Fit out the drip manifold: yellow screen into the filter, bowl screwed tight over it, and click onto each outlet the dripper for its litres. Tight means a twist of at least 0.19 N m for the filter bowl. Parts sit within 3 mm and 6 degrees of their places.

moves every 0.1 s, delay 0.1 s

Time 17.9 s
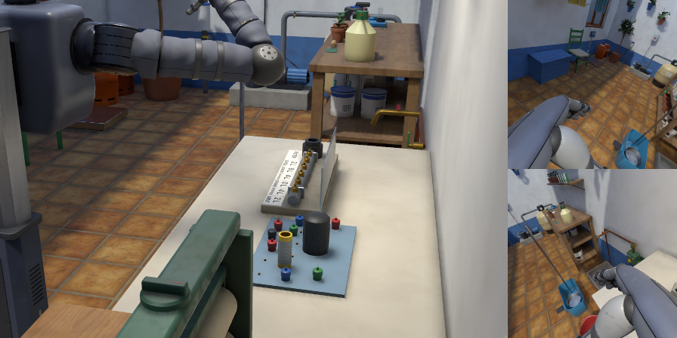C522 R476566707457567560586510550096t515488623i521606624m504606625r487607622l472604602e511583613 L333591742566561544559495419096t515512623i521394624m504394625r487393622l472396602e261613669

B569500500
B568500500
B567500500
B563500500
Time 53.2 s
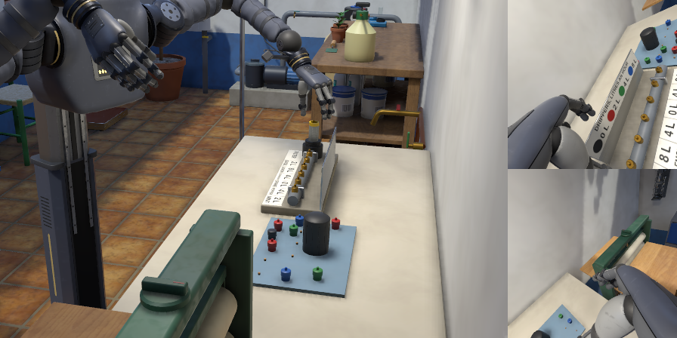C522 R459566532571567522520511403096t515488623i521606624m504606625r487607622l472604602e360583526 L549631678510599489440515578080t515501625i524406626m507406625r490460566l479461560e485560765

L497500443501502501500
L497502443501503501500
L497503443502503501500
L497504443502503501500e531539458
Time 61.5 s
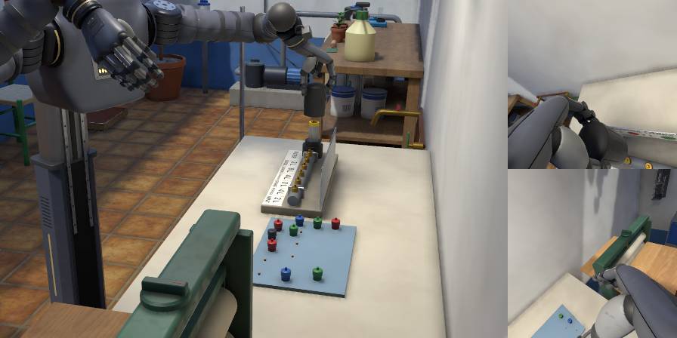C522 R459566532571567522520511403096t515488623i521606624m504606625r487607622l472604602e360583526 L549611669500600499410500457050t515492625i524427625m506426625r490457556l478458551e514581734

L503506555501482500500
L504510554500483500500
L504513552500483500500
L502517544501486500500
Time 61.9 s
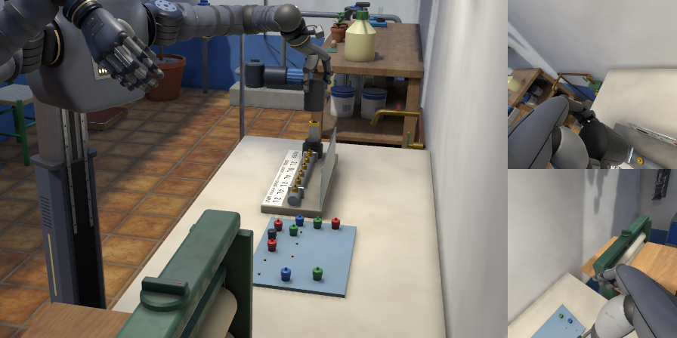C522 R459566532571567522520511403096t515488623i521606624m504606625r487607622l472604602e360583526 L551614692500600500424500435050t515492625i524427625m506426625r490457556l478458551e504577749

L501521531501489500500
L501517517500493500500
L501508506t500477497m500511497
hold
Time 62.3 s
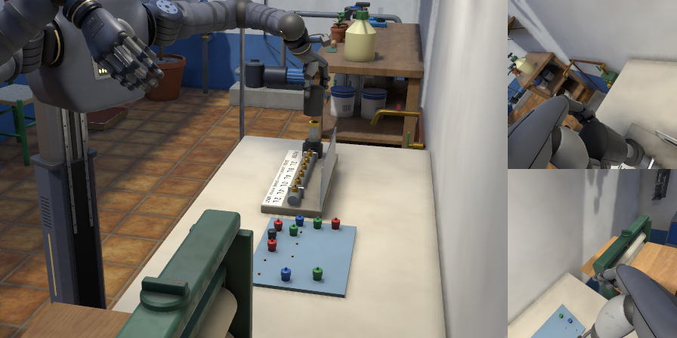C522 R459566532571567522520511403096t515488623i521606624m504606625r487607622l472604602e360583526 L552621704500600500434500425050t515492625i524427626m506426625r490457556l478458551e498573757

hold
hold
hold
L501510500
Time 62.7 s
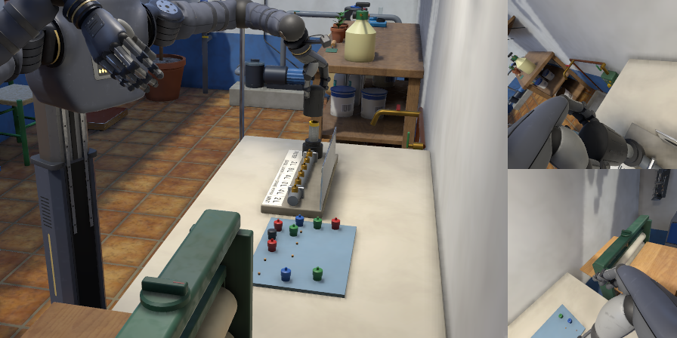C522 R459566532571567522520511403096t515488623i521606624m504606625r487607622l472604602e360583526 L551622704500600500434500425050t514492624i524427625m507426625r490457556l478458551e497573757

L501520501500500499500
L498528501501500496500
L494530500501500492500
L492529499500500492500
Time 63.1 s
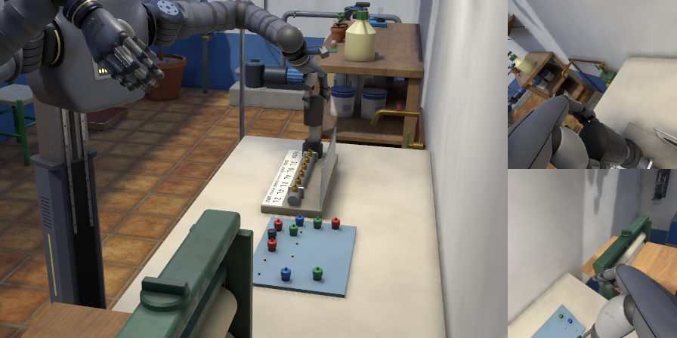C522 R459566532571567522520511403096t515488623i521606624m504606625r487607622l472604602e360583526 L551631704504600501434503425050t514492624i524427625m507426625r490457556l478458551e497574757

L493524500500500494500t502476498
L496516500500500496500
L499510499
L501506500
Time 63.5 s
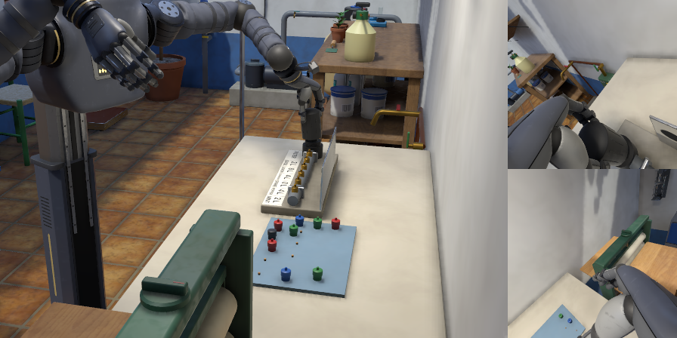C522 R459566532571567522520511403096t515488623i521606624m504606625r487607622l472604602e360583526 L549640704513599501435509425050t514492624i524427625m507426625r490457556l478458551e497575757

L502504500
L503502500
L504501501
L504501501500500502500t503476497
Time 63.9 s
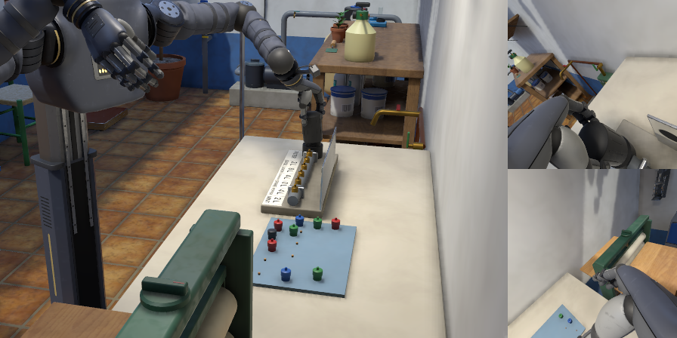C522 R459566532571567522520511403096t515488623i521606624m504606625r487607622l472604602e360583526 L550641704512599501434509425050t514492625i524427625m507426625r490457556l478458551e498576756

L504502500500500504500
L504502500500500506500
L504502501500500507500
L503502501499500506500
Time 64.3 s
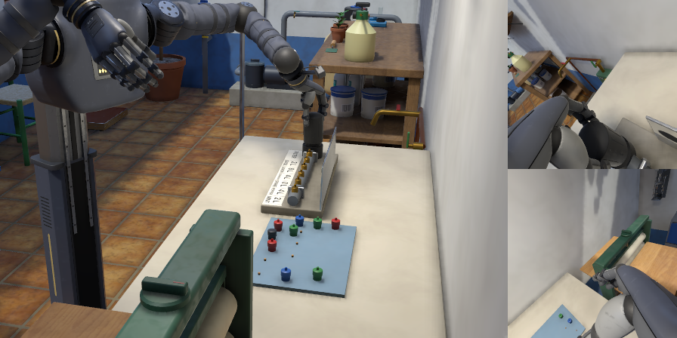C522 R459566532571567522520511403096t515488623i521606624m504606625r487607622l472604602e360583526 L552642704506600501434504425050t515492625i524427626m507426625r490457556l478458551e498576756

L502502500499500504500
L501501500500500502500
hold
hold
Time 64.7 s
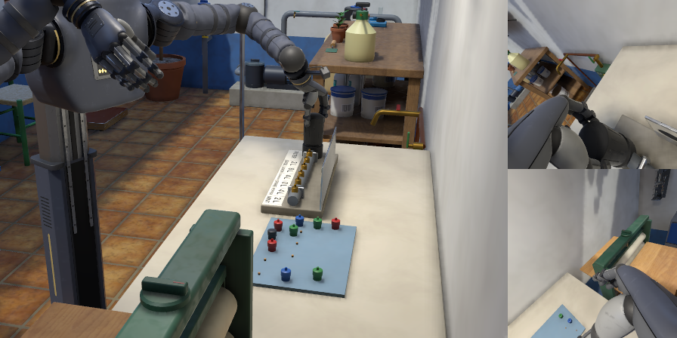C522 R459566532571567522520511403096t515488623i521606624m504606625r487607622l472604602e360583526 L552643704500600500434500425050t515492624i524427626m507426625r490457556l478458551e499577755

hold
hold
L500500500500514500500
L500500499500528500500
L500500499500540500500
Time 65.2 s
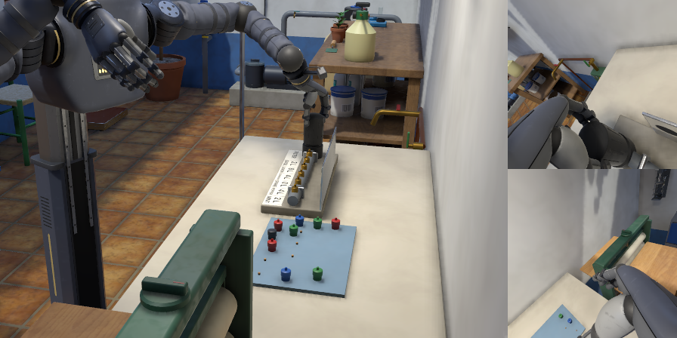C522 R459566532571567522520511403096t515488623i521606624m504606625r487607622l472604602e360583526 L552643704500600500424500434050t515492624i524427626m506426625r490457556l478458551e498576756

L499501498500547500500e472473522
L498500498500551500500
L498500498499551501500
L497501499499545501500
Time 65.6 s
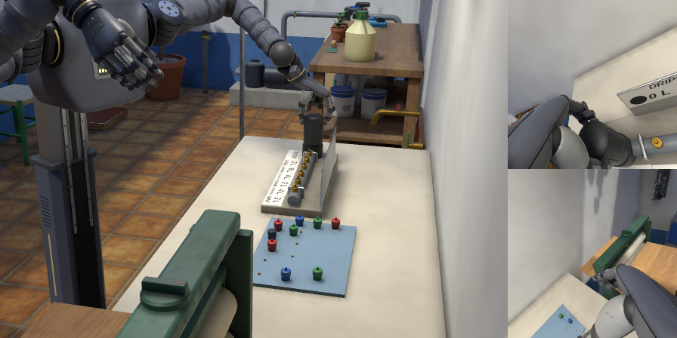C522 R459566532571567522520511403096t515488623i521606624m504606625r487607622l472604602e360583526 L553643703500600501400500497050t516491624i524426626m507426625r490457556l478458551e488565764

L497501499499537500500t499478498i498513497
L497500499500533500500
L497500499500529501500
L498500500500526501500
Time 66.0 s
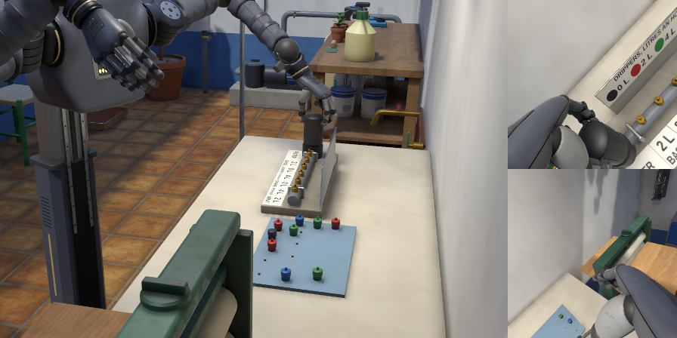C522 R459566532571567522520511403096t515488623i521606624m504606625r487607622l472604602e360583526 L552643702501600500413500550050t515491625i524426626m506425626r490457556l478458551e482558767

L498500501500524500500
L498500502500523500500e499508502
L498501502500525501500e499519504
L498501501500529501500e502526503
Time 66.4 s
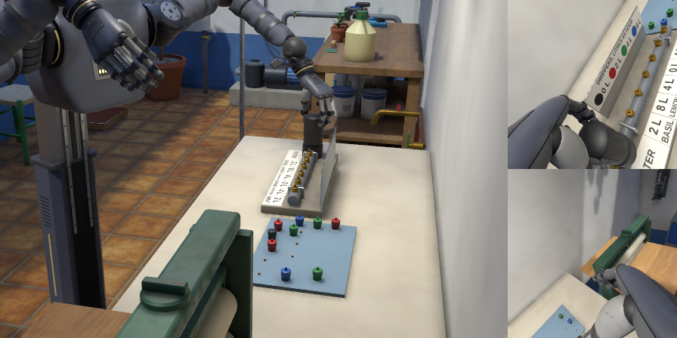C522 R459566531571567522520511403096t515488623i521606624m504606625r487607622l472604602e360583526 L552643702501600500435501576050t516491625i524426626m506425626r490457556l478458551e483558766

L498501501500532501500
L498500501500537501500
L498500501500545501500
L499500501500550501500
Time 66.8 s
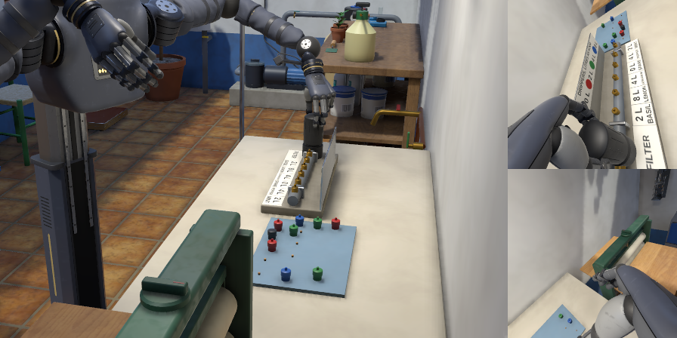C522 R459566532571567522520511403096t515488623i521606624m504606625r487607622l472604602e360583526 L551643702501600500480500598050t516491625i524425626m506425626r490457556l478458551e485567766

L499500502500552501500
L499500502501552501500
L499500502501552501500
L500501502501552501500
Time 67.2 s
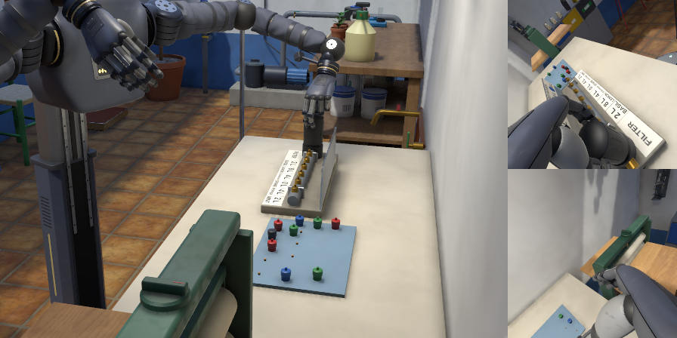C522 R459566532571567522520511403096t515488623i521606624m504606625r487607622l472604602e360583526 L551643702501600500552500585050t516491625i524426626m506425626r490457556l478458551e498574757

L500500502501552501500e527510468
L501500502501549501500t498479497m500513496
L502500501501542501500
L502500500501530500500
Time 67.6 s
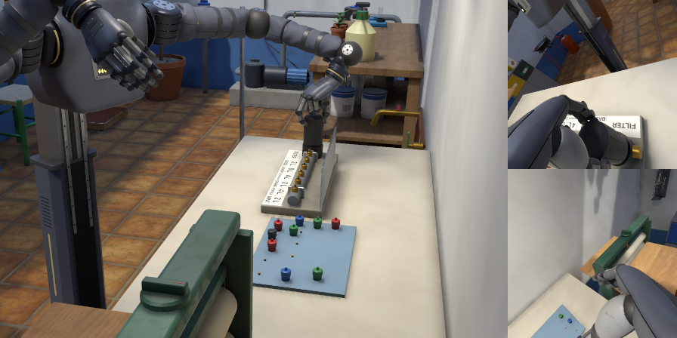C522 R459566532571567522520511403096t515488623i521606624m504606625r487607622l472604602e360583526 L550643703500600499595500530050t515491625i524426626m507425626r490457556l478458551e508579744

L502500500501515500500
hold
R501500500
hold
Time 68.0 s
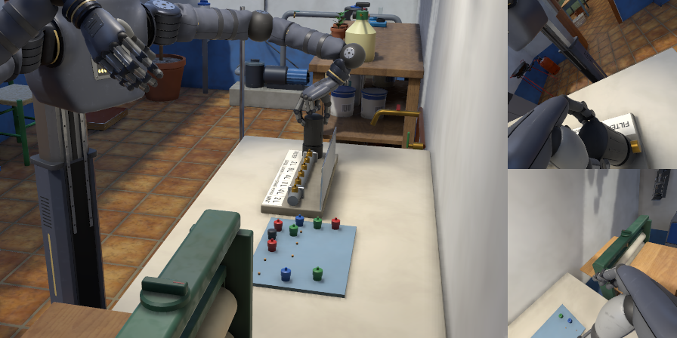C522 R458566532571567522520511403096t515488623i521606624m504606625r487607622l472604602e360583526 L550644703500600500599500510050t514491624i524426626m507425626r490457556l478458551e511580740

Lt500488499i499508499m500507498
Lt500499500i500501500m500501500
L502500499500498500500t500501500i500499500m500499500
L501500499500496500500t500503500i500498500m500498500
L501500499500490500500t500504500i500497500m500497500
L501500499500479500500t500506500i499491500m500491500r500501502l500501501
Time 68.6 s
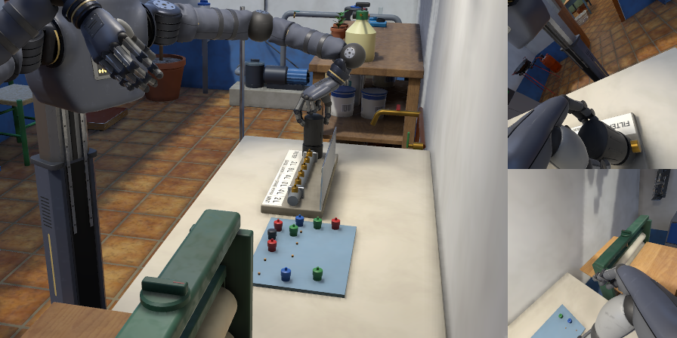C522 R459566532571567522520511403096t515488623i521606624m504606625r487607622l472604602e360583526 L551644703500600500599500515056t514493624i524422626m507421626r490457556l478458551e511580740

L500499499500467500500t500503500i499489499m499490499r500501504l500501502
L499499500500458500500t500499500m499494499l501502505
L499499500500452500500t500497500i500497500r500501506l500501503
L499500500500450500500i500501500m500501500l501502505
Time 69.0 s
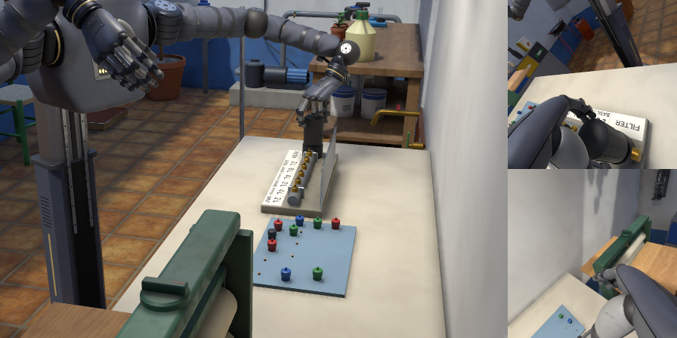C522 R459566532571567522520511403096t515488623i521606624m504606625r487607622l472604602e360583526 L551644702500600500579500561069t515496624i523412625m506412625r490459560l478460554e506579747

L500499500499449500500r500500503
R500500500 L500499500499449500500r500500502
L500499500499449500500r500500502l500500502
L500500500500450500500e469484523
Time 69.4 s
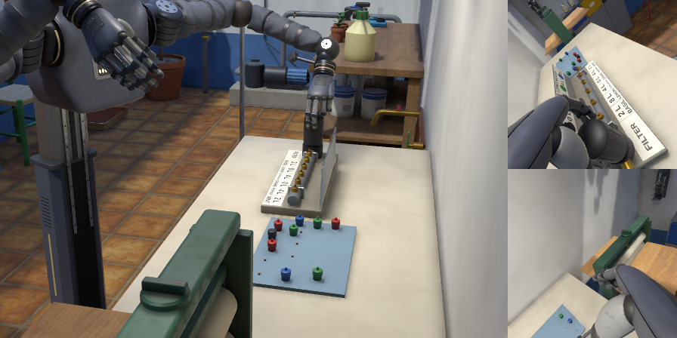C522 R459566532571567522520511403096t515488623i521606624m504606625r487607622l472604602e360583526 L551644703500600500517500599066t515494624i523413625m506413625r490459564l479461558e495573759

L500500500500453500500r500500502
L500500499499459499500
L500500500500464499500e488479505
L500499500500468500500e496475499
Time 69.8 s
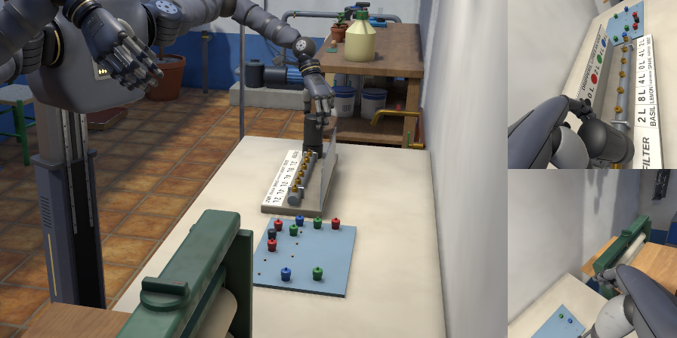C522 R459566532571567522520511403096t515488623i521606624m504606625r487607622l472604602e360583526 L551644703500600500454500589066t515494624i523413625m506413625r490459566l478461559e484566767

L500499499499473500500e500475496
L500500499499476500500
L500500499499477500500
L500500500500476500500
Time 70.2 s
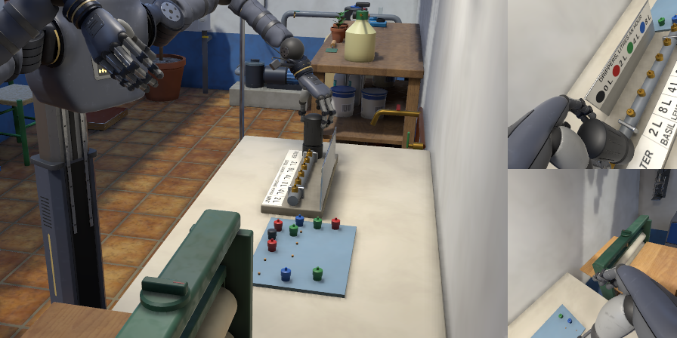C522 R459566532571567522520511403096t515488623i521606624m504606625r487607622l472604602e360583526 L551644703500600500423500564066t515494624i523413625m506413625r490459566l478461559e483556766

L500500501500473500500
L501500501500470500500
L502499501500468499500
L501499501500462499500
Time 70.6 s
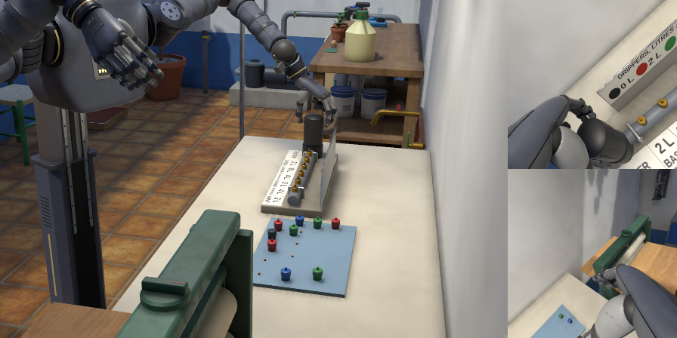C522 R459566532571567522520511403096t515488623i521606624m504606625r487607622l472604602e360583526 L551644703500600500404500529066t515494624i523413625m506413625r490459566l478461559e483558766

L501500501500455500500
L501500501500450500500
L500501500500449500500
L499501500500455500500
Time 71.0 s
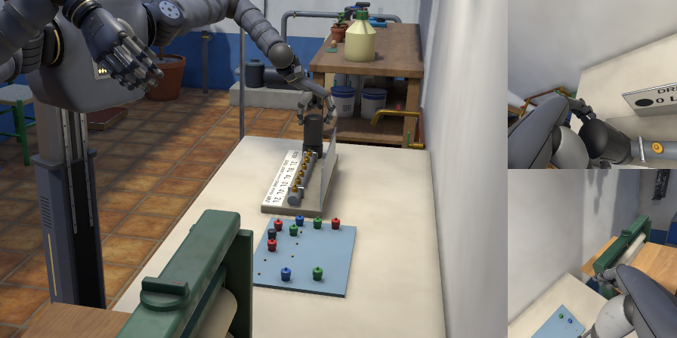C522 R459566532571567522520511403096t515488623i521606624m504606625r487607622l472604602e360583526 L552643703501600499407500464066t515494624i523413625m506413625r490459566l478461559e490566763

L499500500501463501500
L499500501501476501500
hold
hold
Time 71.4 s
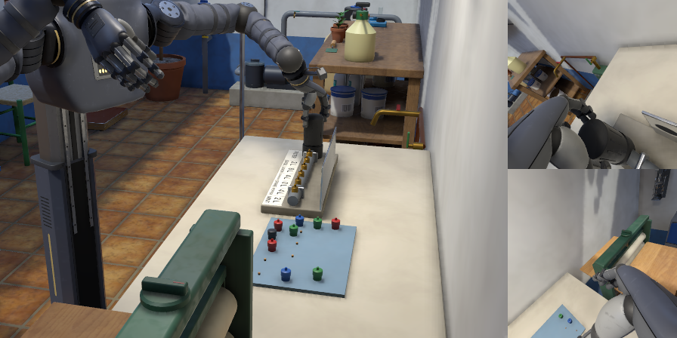C522 R459566532571567522520511403096t515488623i521606624m504606625r487607622l472604602e360583526 L551643703501600500432501427066t515494624i523413625m506413625r490459566l478461559e498577756

hold
hold
Lt500498500i500503500m500502500
Lt500495500i500506500m500505500
hold
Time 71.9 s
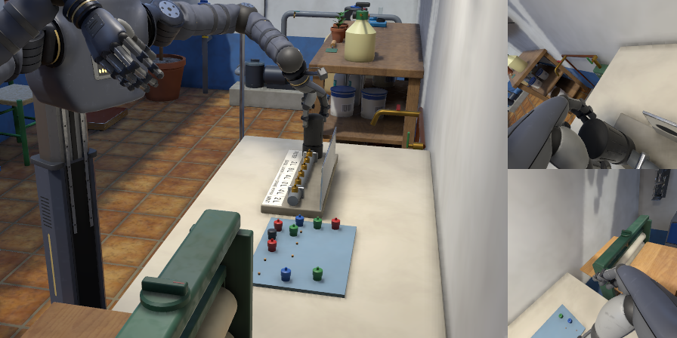C522 R459566532571567522520511403096t515488623i521606624m504606625r487607622l472604602e360583526 L551643704500600500432500427064t515493624i523415625m506414625r490459566l478461559e499577755

Lt500496500i500505500m500505500
Lt500501500i500505500m500505500
Li500505500m500505500
Li500500501m500505500
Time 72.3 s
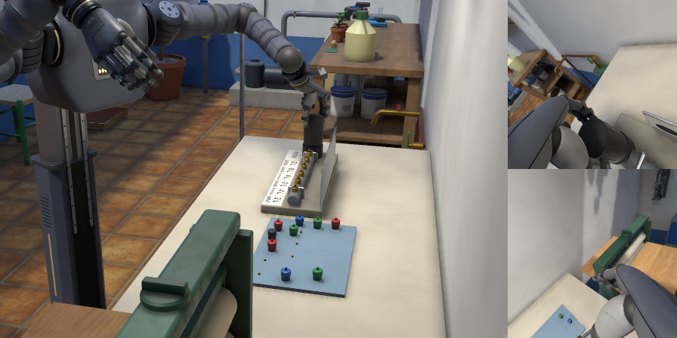C522 R459566532571567522520511403096t515488623i521606624m504606625r487607622l472604602e360583526 L551643703500600500432500427055t515491624i524421625m506421625r490459566l478461559e499577755

Lt500496500i500501500m500501500
Lt501487499i500505499m500504499r500500498l501500498
Lt501479498i499509499m500508498r500500497
Lt501478497i499510498m500510497l501500497
L500500500500511500500t501477497i499513498m500512497r500500497
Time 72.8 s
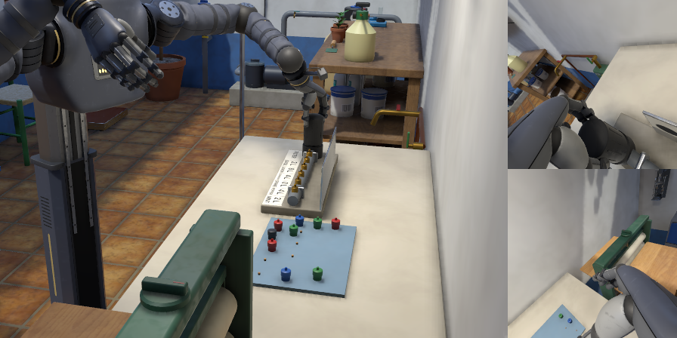C522 R459566532571567522520511403096t515488623i521606624m504606625r487607622l472604602e360583526 L551644704500600500432500427052t515489624i524422625m506422625r490459565l479461558e499577755

L501500499500524500500m500513497r500500497l501500497
L501500499500537500500t502477497r500500497
L500500499499546500500m500512497r500500497l500500498
L500500499499550500500r500500497l500500498
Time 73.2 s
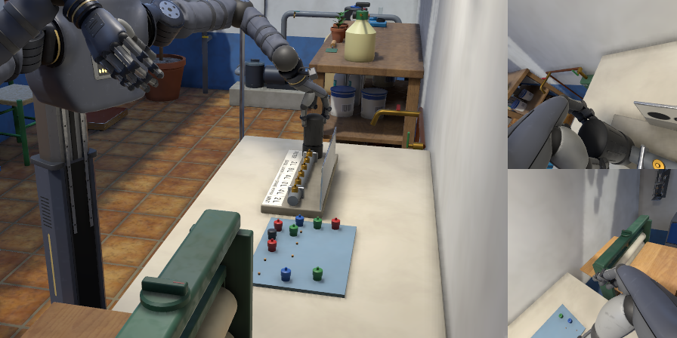C522 R459566532571567522520511403096t515488623i521606624m504606625r487607622l472604602e360583526 L552644703500600500413500451051t514489624i524423625m506423625r490460561l480461555e494571760

L499500498500551500500e474474514
L499500498500545500500r500499497l500499498
L499500498499537500500
L498500498499532501500
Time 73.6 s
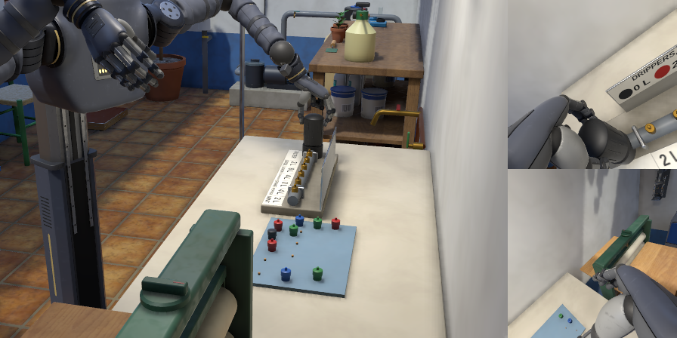C522 R459566532571567522520511403096t515488623i521606624m504606625r487607622l472604602e360583526 L552644703500600501402500520051t515489625i524423625m507423625r491460558l479461553e484560766

L498500498499529500500r499499499l500499499
L498500498499525500500
L498500499500522500500
L499500499500522500500r500498499l500499500
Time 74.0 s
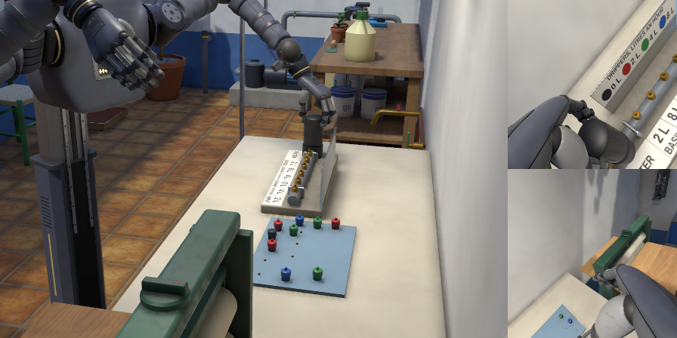C522 R459566532571567522520511403096t515488623i521606624m504606625r487607622l472604602e360583526 L552644703500600500419500559051t514489624i524423625m506423625r490458556l479459551e483555765

L499500499500522501500
L498500499500526501500e501524504
L498501499500531500500
L498500499499535500500
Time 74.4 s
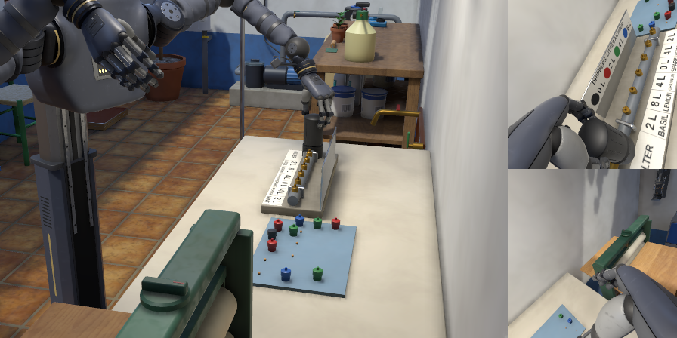C522 R459566532571567522520511403096t515488623i521606624m504606625r487607622l472604602e360583526 L552644703500600501443499582051t515489625i524423625m507423625r490457556l478458551e483560766

L497500499500540500500
L497500499500547500500
L497500499500551500500
L497500500500552500500
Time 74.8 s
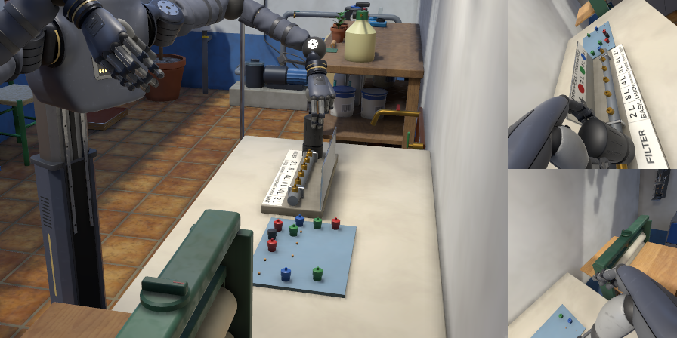C522 R459566532571567522520511403096t515488623i521606624m504606625r487607622l472604602e360583526 L551644702500600500497500600051t514489625i524423625m506423625r490457556l478458551e490568763

L497500500501552500500t504476496i499511498
L498500500501551501500
L498500501501551501500e528517468
L498500501501551500500
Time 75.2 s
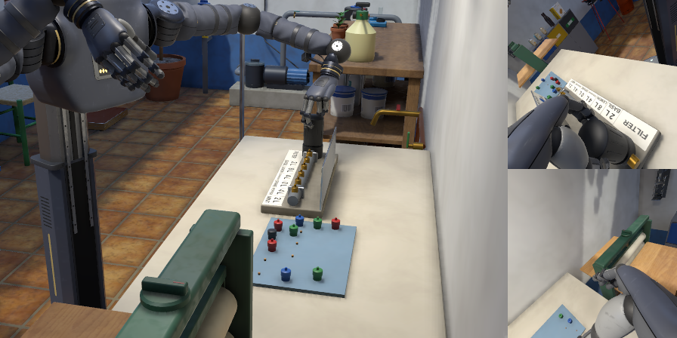C522 R459566532571567522520511403096t515488623i521606624m504606625r487607622l472604602e360583526 L551644702500600499566500575051t515489624i524423625m506423625r490457556l478458551e502578752

L498500502501546500500
L498500502501538500500
L499500502501523500500i499510499m499510498
L499500502501509500500
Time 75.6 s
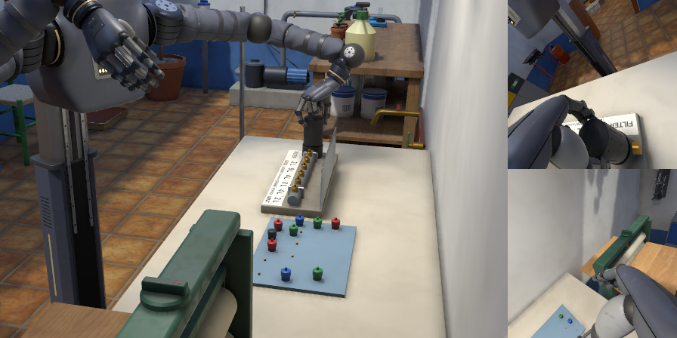C522 R459566532571567522520511403096t515488623i521606624m504606625r487607622l472604602e360583526 L551644702500600499598500519051t516490624i524423625m506424625r490457556l478458551e510582741

L499500502501502500500
hold
Lt500479498i499509499m500508498
Lt500491499i500504499m500504499
